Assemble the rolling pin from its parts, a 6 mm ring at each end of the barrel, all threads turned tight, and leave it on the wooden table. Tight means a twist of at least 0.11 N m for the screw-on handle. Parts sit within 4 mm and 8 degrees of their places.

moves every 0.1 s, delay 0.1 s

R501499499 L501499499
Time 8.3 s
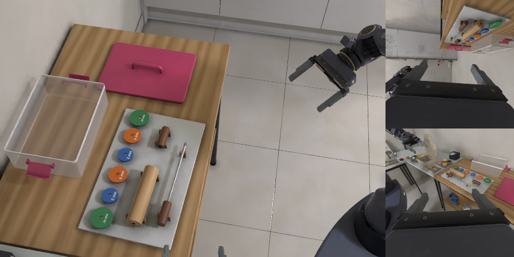C554 R577755461421538452447496584110e652685434 L503760354496546589400493499110e562681290

B504498504
B514493515
B528486531
B541479545
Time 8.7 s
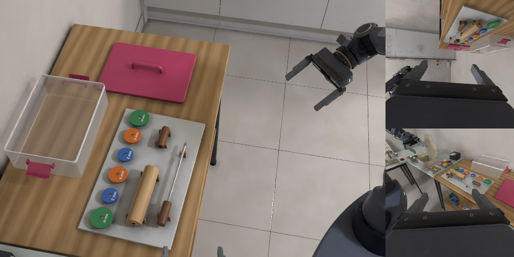C554 R572755462422538450444496583110e649685436 L501760353494546589400493497110e562681291

L498501503 B550475554
R499501502 B555474559
B555475559
B550477553
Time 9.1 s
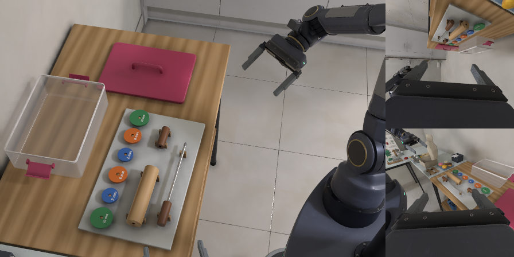C554 R538755475432538437431496572110e617685463 L488760355479546586402493479110e558681304

B540480544
B527486531
B514493517
hold
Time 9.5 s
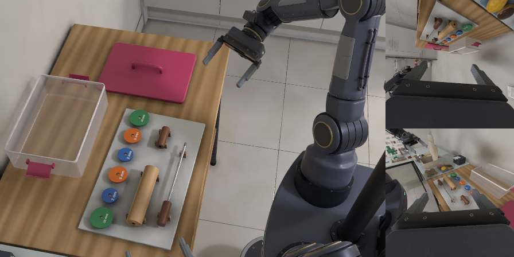C554 R520755478439538431424496565110e601685473 L481760355471546584405493470110e557681310

hold
hold
hold
hold
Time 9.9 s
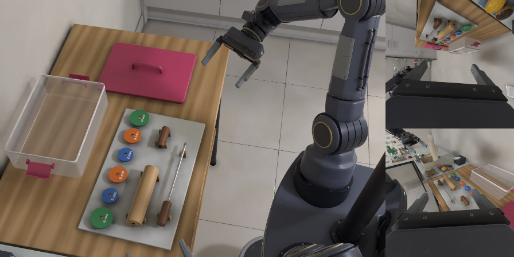C554 R520755478439538431424496565110e600685474 L481760354471546584405494470110e556681310

hold
hold
R491505498501501499462 L502505508498502501460
R480512496502501497500 L503511518497504501460
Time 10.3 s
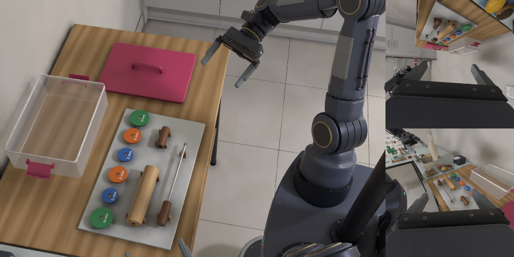C554 R519756478438538431424496565110e599685475 L481761355471547584405493471110e556681310

R465521494504501495500 L503520532494507501460
R456527493505502494500 L504526542492510502500
R451530492506503494500 L505530548491512502500
R451530492506504494500 L506531549490511502460
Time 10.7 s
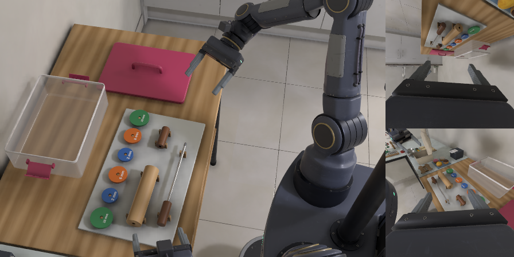C554 R502766475441547435425498567076e590690482 L482771371481554582402489485080e547683309

R450531491507504494500 L506532550490511502460
R450530492507503494500 L506531548490512503500
R449530492506503493500 L505534546490512503500
R450531492506503493500 L505537542491511503500
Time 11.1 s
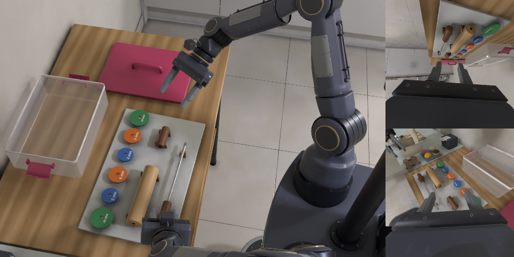C554 R481779472443558441428499569072e574697487 L484785391492565575401484503040e530689313

R452534492506503493500 L505541538491511502500
R456535493506503494500 L504542531491511502500
R461540494507504494500 L503535523493509502500
R466544495507504494500 L503525516495506502500
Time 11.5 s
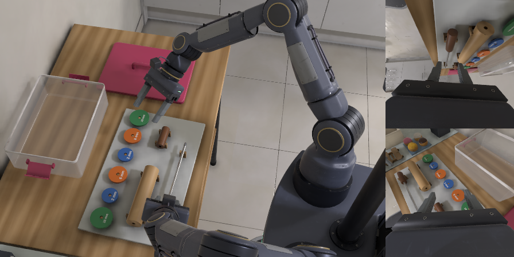C554 R464792469446566448430500572072e560704486 L485800404500573568403483519040e516695322

R475538496505503495500 L501512507
R483527498504502497500 L501504502499501500500
R491514499502501498500
hold
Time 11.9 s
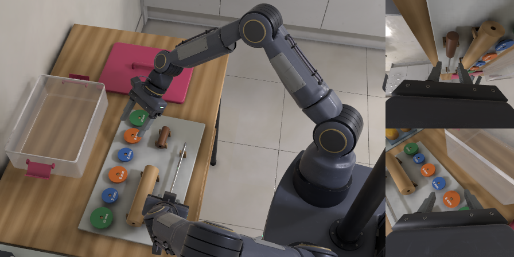C554 R454806468449573454433500574072e545714483 L486805407502575566404483523040e510699327

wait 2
L501499500
hold
L501498500
R502498499 L502498499
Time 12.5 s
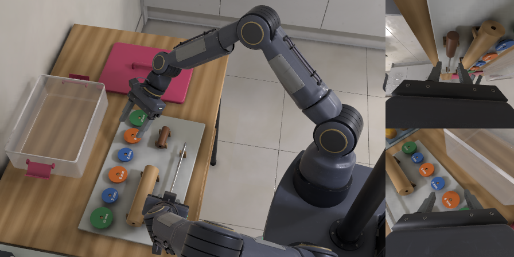C554 R454807468450573454433500574072e544715482 L486805407502575566404483523040e510698328

hold
hold
hold
R500505500 L499505500
R500511500 L498511501
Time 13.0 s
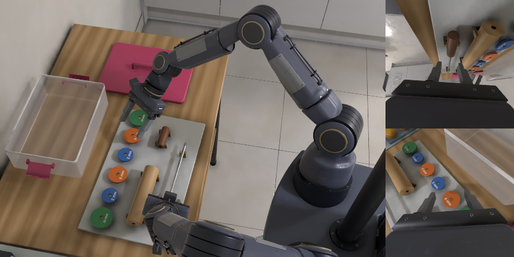C554 R454806468450573454433500574072e544714482 L486804407502575566404483523040e511698327

R500518500 L497518501
R501520500500500501500 L496520501
R501521500 L496521501
R501518500 L497518500
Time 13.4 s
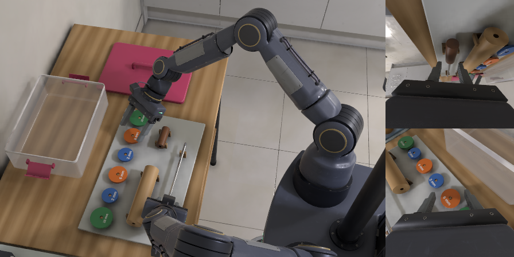C554 R454813468450573454433500574072e542719484 L484811407502575566404483523040e505703328

R501513500 L499513500
R501508500 L499508500
L500503500
hold
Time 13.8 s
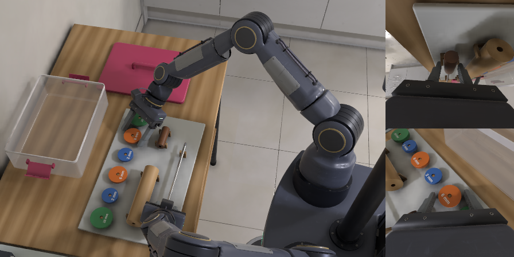C554 R454819468449573454433500574072e541723486 L483817407502575566404483523040e501709327

L501500499
R500499499501500500460 L501500499500500501460
R500499499501500500460
R501499499500500500460
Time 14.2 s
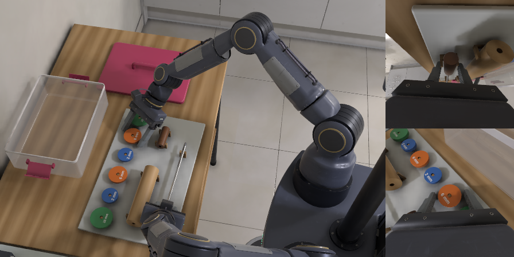C554 R454819468449573455433499574072e541723485 L483817407502575566404482523040e501709327

hold
R501499500500500500460
R501500499500500500490
R501500499500500500490
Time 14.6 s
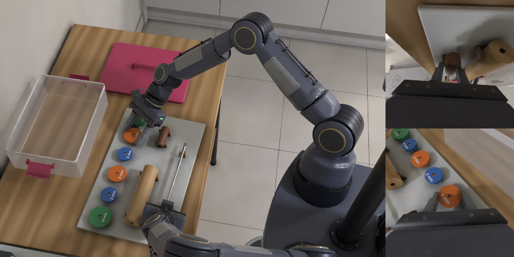C554 R454819468449573455433499574054e541723485 L483817407501575566404482523025e500709326

R501499499500500500490
hold
hold
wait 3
R501495500 L501494500
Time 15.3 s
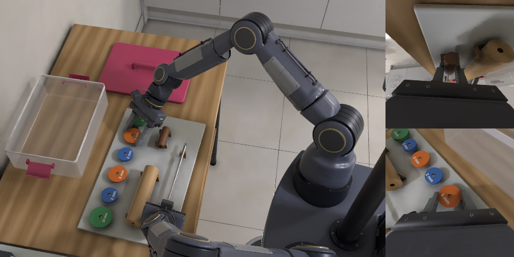C554 R454819468450573454433500574054e541723485 L483817407502575566404482523025e501709327

R501489499499500501500 L500488500501500501500
R501480497496499502500 L498477499503499504500
R500473495492498504500 L496468498506499509500
R500467493488496507500 L494461498509499513500
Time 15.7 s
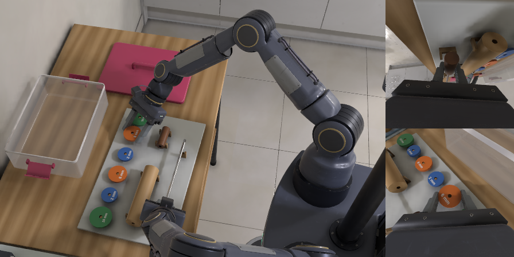C554 R454814467449571451432501573054e542721486 L483811407499574567405478522025e503706325

R500466491485495509500 L492460497511498515500
R500467486483495510500 L486465493511498517500
R500469480483495510500 L481471488511498517500
R500473474483495509500 L474478483512498517500
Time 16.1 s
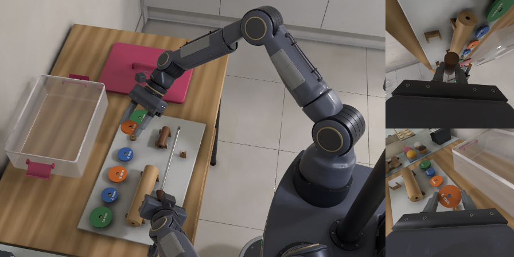C554 R454799462444549433426508567054e549723493 L477795405480560578413453514025e509711301

R500475471482495509500 L469481478513498518500
R500476471482495510500 L467484476512498518500
R501475471482495510500 L467484476512498518500
R502475472483495510500 L469484477512498517500
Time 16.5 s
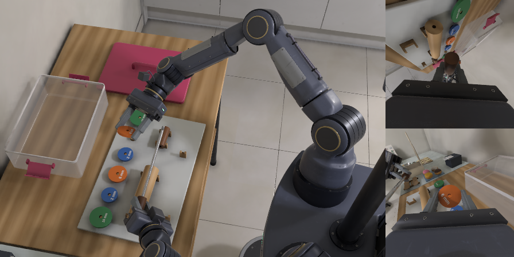C554 R453791451444527421421513560054e550727496 L465789397467542585425434504025e512728284

R502474471483495510500 L469484476512497517500
R502474472482495510500 L469484476512497517500
R502474472482495509500 L469484476512498518500
R502475474483495509500 L469485476512498518500
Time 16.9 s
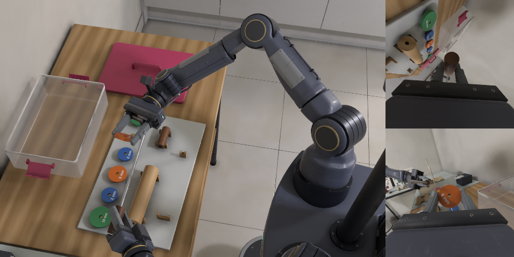C554 R453780440448499414415516551054e549735499 L452783387457518588444418489025e517750271

R502476476484495509500 L472485478511498516500
R502481481487496508500 L477488481509498513500
R502486487491498505500 L484491486506498510500
R502493494495499503500 L492495493504499506500
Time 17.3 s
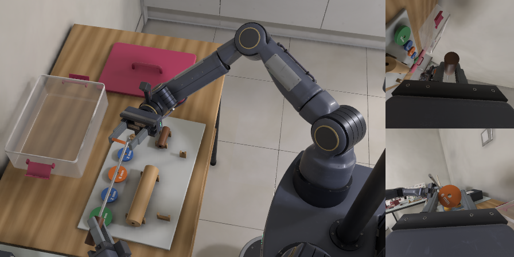C554 R454771430455475414411515542054e545745499 L441778378453495588463410476025e521771269

R502497497
R501499500
hold
hold
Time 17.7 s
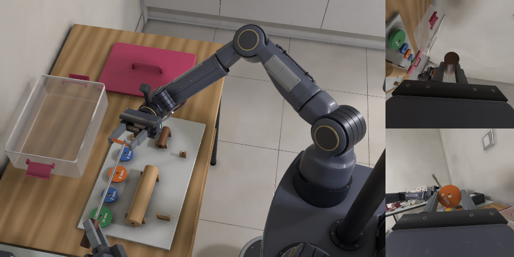C554 R454771430456473414410515542054e544746499 L440777377453493588465410474025e521773269

hold
R505493502e504498503
R508485504e509491505
R513474505e515482507
R515468501
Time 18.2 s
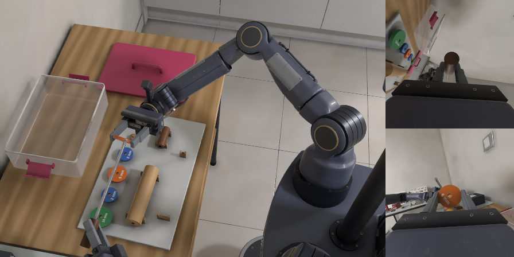C554 R456767431456473414410515542054e546744500 L440777377453493588465410474025e521773269

R513468495
R509474488
R505484486
R502493486
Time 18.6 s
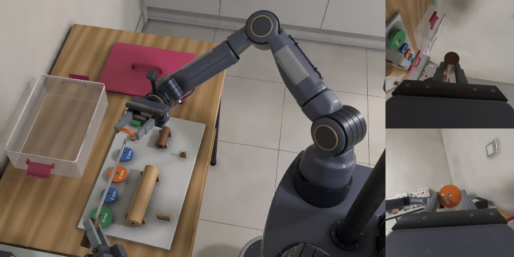C554 R460755427456473414410515542054e552735501 L440777377453493588465410474025e521773269

R499498489
R499500491 L501498500
R499502493500500499500
R499502494
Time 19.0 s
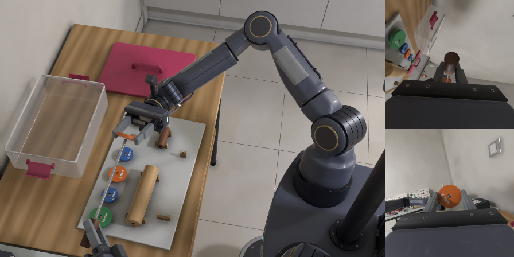C554 R459755423456473414410515542054e550735500 L440777377453493588465410474025e521773269

R499502495500500500500
R500501497
hold
R501499500
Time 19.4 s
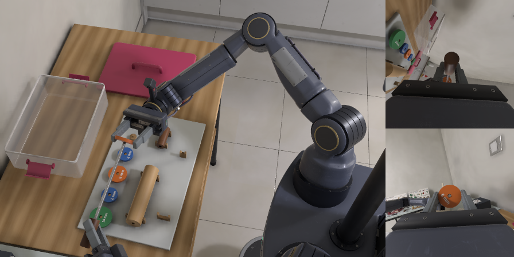C554 R458756422456473414410515542054e549736500 L440777377453493588465410474025e521773269

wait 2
R501498498
R500496496
R499498493
R498501492
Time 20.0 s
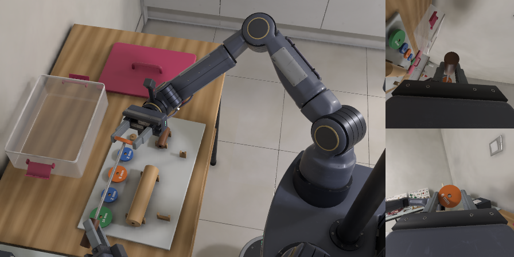C554 R458755421456473414410515542054e549736499 L440777377453492588465410474025e521773269

R498503493498500501500 L502499503
R498504492495500502500 L503497506
R496507486494500502500 L506494513
R493511479494500502500 L508491518
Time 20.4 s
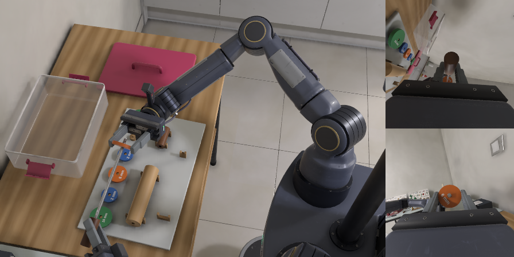C554 R457757418456470415410515541054e546739499 L440777378453493588465410474025e521773270

R491513471 L510489523
R489514467 L510489525
R489513466 L511487526
R490513468 L511488524
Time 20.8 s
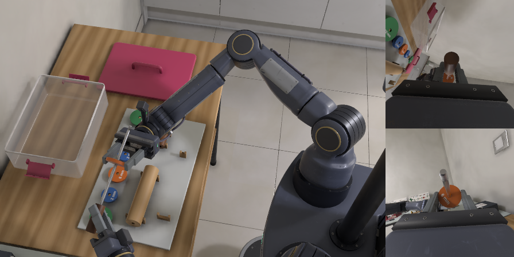C554 R452763405457465417410516540054e536750492 L444773388453493588465410474025e516776273

R493510476 L508491519
R495507484 L506494513
R498503492 L503496507
R500501496 L503497503
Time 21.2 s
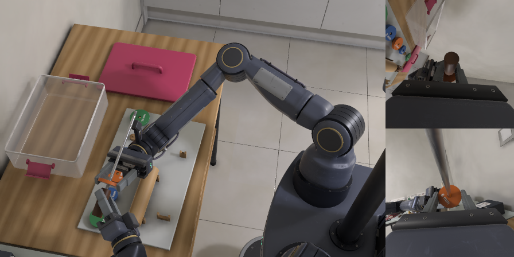C554 R449766396457465417410516540054e532754488 L446770395453493588465410474025e514777276

hold
R501499500
hold
L501499501
R501499500500500500521
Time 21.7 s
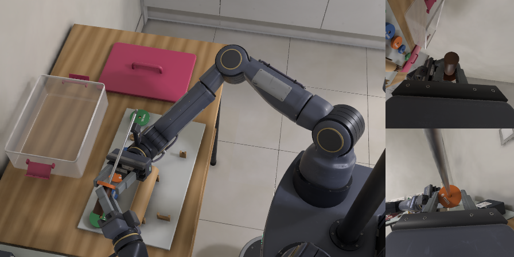C554 R449767395457465417410516540054e531754487 L446769395453493588465410474025e513777276

hold
hold
hold
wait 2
R502500502 L501499499
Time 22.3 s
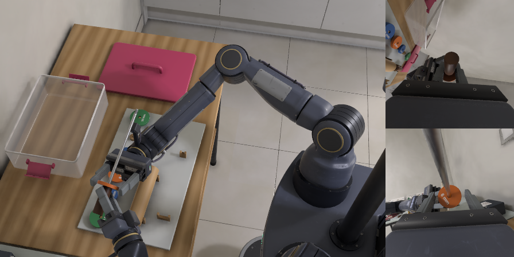C554 R449767395457465417410516540075e531754487 L446769395453493588465410474025e513777276

R505505507 L498502492
R509512512501500500483 L495506483
R513517516505499500500 L490512469
R515519516510499499500 L487516461
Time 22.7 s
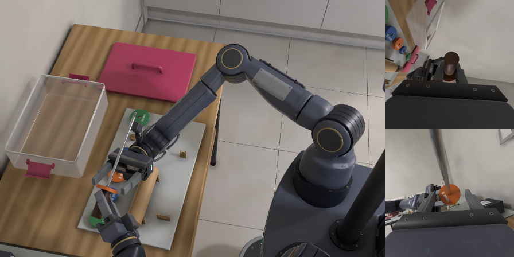C554 R451770398457466416410516540075e533754490 L445771391453493588465410474025e517776273

R514518513515498498500 L487514464
R513516509518497498500 L491510474
R512514507520497498500 L496504487
R512514506521497497500
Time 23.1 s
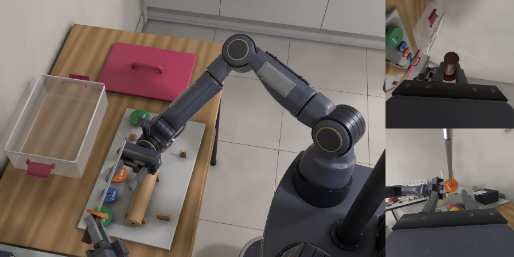C554 R456778403459486410409509540058e537743492 L440777378453493588465410474025e521773269

R513514507521497497500
R513514507520497497500 L501499501
R512515508520498497500
R511515507521497497500
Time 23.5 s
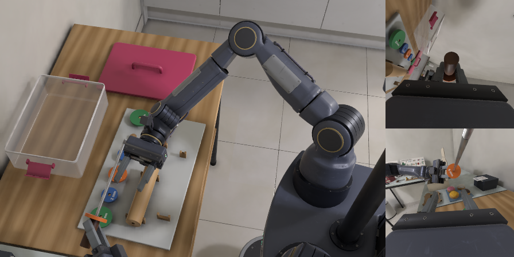C554 R461784406462514409408502538058e540728488 L440777377453493588465410474025e521773269

R510516507521497498500
R508517506520497498500
R508519506520497497500
R507519506520497497500
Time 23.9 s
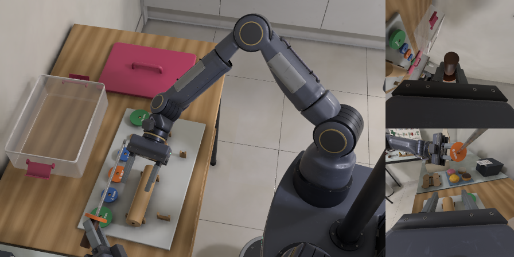C554 R464790408466538414406495535058e541719483 L440777377453493588465410474025e521773269

R507519505521497497500
R507519506521497497500
R507518506521497498500
R506517507520498498500
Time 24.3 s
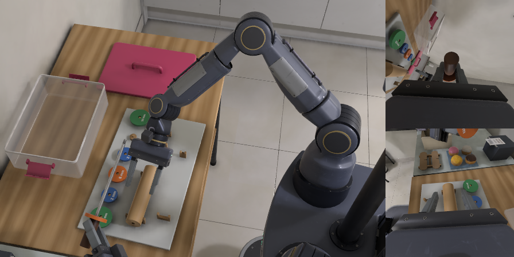C554 R466798410472563427405490529058e540710472 L440777377453493588465410474025e521773269

R505513506515498498500
R504509505511499498500
R503505503506499499500
hold
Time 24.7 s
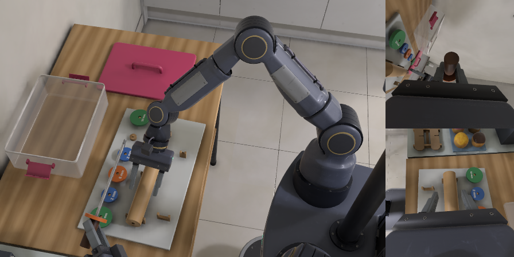C554 R468804413476578442404487523058e539705461 L440777377453493588465410474025e521773269

hold
hold
hold
R500504501
R499510502500501500500
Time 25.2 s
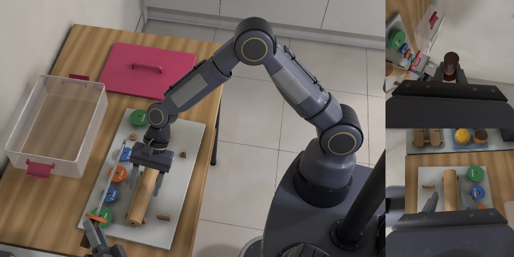C554 R468804413476579444403487523058e539705460 L440777377453493588465410474025e521773269

R498517503
R497520503500501501500
R497520503
R499518502
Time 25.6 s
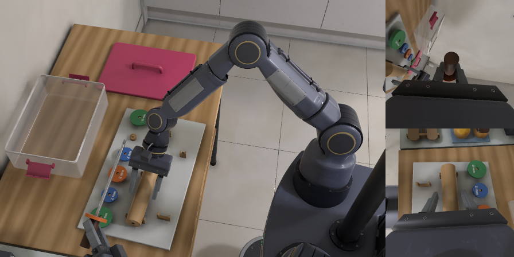C554 R467812414475579444404487524058e536709461 L440777377453493588465410474025e521773269

R500513501
R500508500
hold
hold
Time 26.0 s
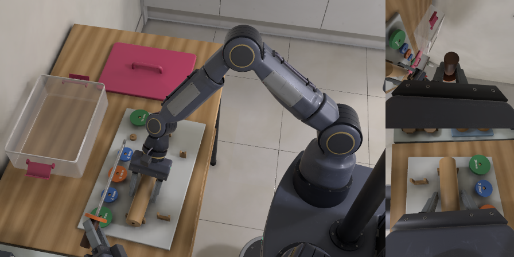C554 R466817414475579444404486524058e533713462 L440777377453493588465410474025e521773269

R501499501
R501499501500500500480
hold
hold
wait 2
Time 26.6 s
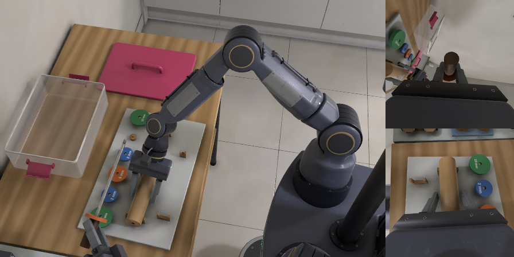C554 R466817414475579444404487524043e533713462 L440777377453493588465410474025e521773269

hold
hold
R501499500500500500493
R501499500500500500504
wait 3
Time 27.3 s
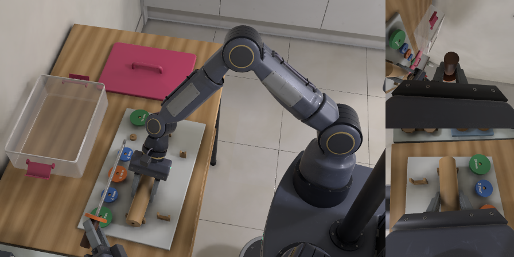C554 R466817414475579444404487524043e533713462 L440777377453493588465410474025e521773269

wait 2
R501494501
R501487502
R500474503502500502500
R499462506505501503500
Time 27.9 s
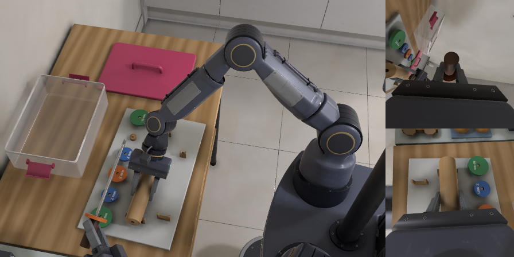C554 R466814414475579445404487524043e533712462 L440777377453493588465410474025e521773269

R495451513507501504500
R492449520508501505500
R487448528509501506500
R486451532510501506500
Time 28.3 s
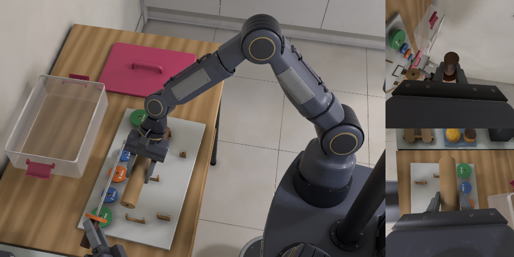C554 R463795420469583453405478524043e542700457 L440777377453493588465410474025e521773269

R484451536510501506500
R484452536509502506500
R484452536509502506500
R484452534509501506500
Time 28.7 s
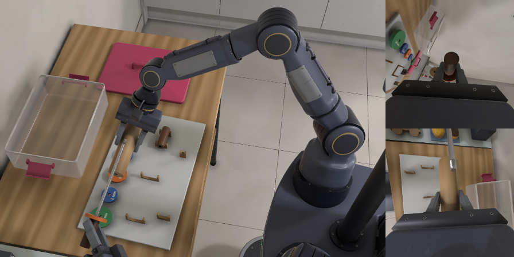C554 R456775434462586465408467522043e550693454 L440777377453493588465410474025e521773269

R483450534510501506500
R485454532509501506500
R488462526507501505500
R492473519505501504500
